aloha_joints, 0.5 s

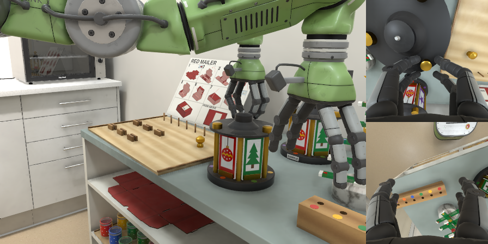R joints 18 -17 86 38 129 135 21, 484 -332 176, 0 0 -100, 0 100 0, 126, tips 18 -74 147, 18 74 147, -18 74 147, -18 -74 147. L joints -16 18 59 20 42 -121 -11, 592 47 155, 0 0 -100, -36 93 0, 27, tips 18 22 147, 18 -21 146, -18 -21 146, -18 21 147. Torso joints 818. Base. Camera 135 -702 353, 33 91 -25, 94 -34 1
[-0.285, 0.316, 1.035, 0.355, 0.725, -2.111, -0.193, 0.21, 0.018, 0.022, 0.147, 0.018, -0.021, 0.146, -0.018, -0.021, 0.146, -0.018, 0.021, 0.147, 0.322, -0.301, 1.504, 0.656, 2.258, 2.363, 0.365, 1.00, 0.018, -0.074, 0.147, 0.018, 0.074, 0.147, -0.018, 0.074, 0.147, -0.018, -0.074, 0.147, 0.818, 0.000, 0.000, 0.000]

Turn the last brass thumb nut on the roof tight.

[-0.261, 0.349, 1.064, 0.259, 0.699, -2.061, 0.234, 0.22, 0.019, 0.021, 0.147, 0.018, -0.022, 0.147, -0.018, -0.022, 0.147, -0.018, 0.021, 0.147, 0.322, -0.301, 1.503, 0.656, 2.258, 2.363, 0.365, 1.00, 0.018, -0.074, 0.147, 0.018, 0.074, 0.147, -0.018, 0.074, 0.147, -0.018, -0.074, 0.147, 0.818, 0.000, 0.000, 0.001]
